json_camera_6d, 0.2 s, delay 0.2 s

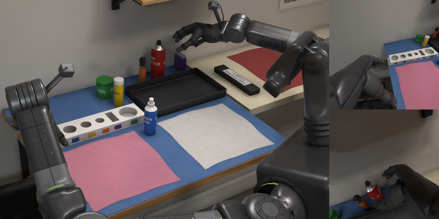R 47 -222 1759, -84 49 24, -8 -54 84, 73, tips 15 3 125, 24 91 126, 6 91 125, -10 40 66, -21 39 60. L -263 47 1196, 28 61 74, 69 41 -60, 96, tips 15 12 123, 21 -106 124, 4 -106 125, -13 -107 122, -28 -104 102. Base. Camera 880, 5 -85 -53
{"right": {"position": [0.047, -0.222, 1.759], "rotation": [-0.543, -0.682, -0.490, -0.079, -0.539, 0.839], "gripper": 0.073, "thumb": [0.015, 0.003, 0.125], "index": [0.024, 0.091, 0.126], "middle": [0.006, 0.091, 0.125], "ring": [-0.010, 0.040, 0.066], "little": [-0.021, 0.039, 0.060]}, "left": {"position": [-0.263, 0.047, 1.196], "rotation": [0.668, -0.680, 0.302, 0.689, 0.413, -0.595], "gripper": 0.096, "thumb": [0.015, 0.012, 0.123], "index": [0.021, -0.106, 0.124], "middle": [0.004, -0.106, 0.125], "ring": [-0.013, -0.107, 0.122], "little": [-0.028, -0.104, 0.102]}, "base": [0.000, 0.000, 0.000]}

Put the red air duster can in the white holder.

{"right": {"position": [0.041, -0.229, 1.762], "rotation": [-0.529, -0.698, -0.484, -0.062, -0.536, 0.842], "gripper": 0.073, "thumb": [0.015, 0.003, 0.125], "index": [0.024, 0.091, 0.126], "middle": [0.006, 0.090, 0.125], "ring": [-0.010, 0.040, 0.067], "little": [-0.021, 0.039, 0.060]}, "left": {"position": [-0.262, 0.047, 1.195], "rotation": [0.669, -0.680, 0.301, 0.689, 0.414, -0.595], "gripper": 0.096, "thumb": [0.015, 0.012, 0.123], "index": [0.021, -0.106, 0.124], "middle": [0.004, -0.106, 0.125], "ring": [-0.013, -0.107, 0.122], "little": [-0.028, -0.104, 0.102]}, "base": [0.000, 0.000, 0.000]}
